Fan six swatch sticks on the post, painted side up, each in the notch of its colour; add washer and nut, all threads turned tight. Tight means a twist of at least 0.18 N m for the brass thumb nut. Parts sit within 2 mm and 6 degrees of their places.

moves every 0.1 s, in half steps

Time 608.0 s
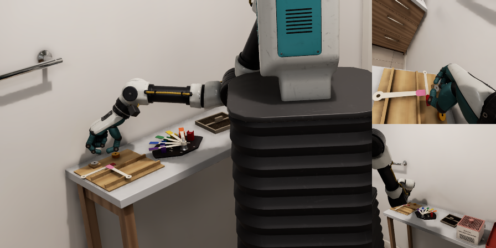C523 R417696675488599498402488483005t517532606i518562608m506543574r490540566l479539560e521645656

R441514461499494504500
R462520473
R479520485500498503500
R492514494
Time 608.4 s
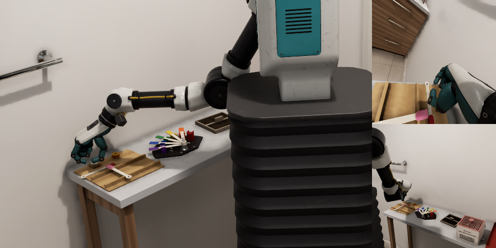C523 R408701670487599497403487480005t517532606i518562608m506543574r490540566l479539560e511642652

R497508497
hold
hold
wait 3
R504496498
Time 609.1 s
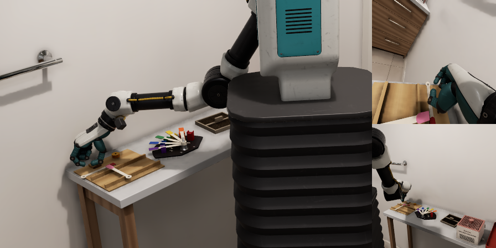C523 R407702670486599497403486480005t517532606i518562608m506543574r490540566l479539560e510641652

hold
R504496498
hold
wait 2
R503502500
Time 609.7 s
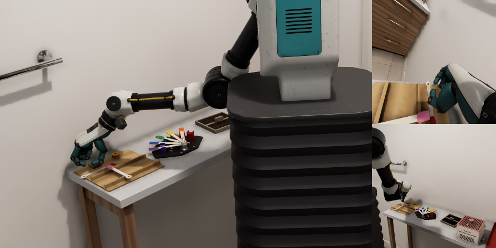C523 R408702670486599497403486480005t517532606i518562608m506543574r490540566l479539560e511642652

R503510500
R503526500
R503536500
R504530498
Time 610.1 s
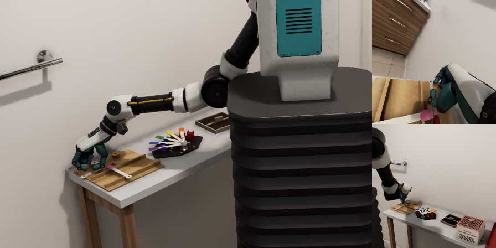C523 R408707670486599497403486480005t517532606i518562608m506543574r490540566l479539560e510641652

R501514498
R500502497
hold
R500498500
